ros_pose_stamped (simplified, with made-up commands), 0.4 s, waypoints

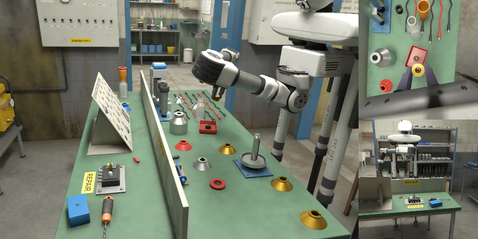R 366 -368 192, 5 -34 -94, -99 -17 1, 30. Base. Camera 952 825 608, -29 -88 -38, -95 30 3
pose: {position: {x: 0.3661, y: -0.3684, z: 0.1925}, orientation: {x: 0.753, y: -0.634, z: 0.132, w: 0.115}}
gripper: {position: 0.0298}
base: {forward: 0.0000, left: 0.0000, turn_left: 0.000}

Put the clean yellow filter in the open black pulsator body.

pose: {position: {x: 0.4725, y: -0.3152, z: 0.2123}, orientation: {x: 0.884, y: -0.424, z: 0.172, w: 0.097}}
gripper: {position: 0.0278}
base: {forward: -0.0002, left: 0.0000, turn_left: 0.000}
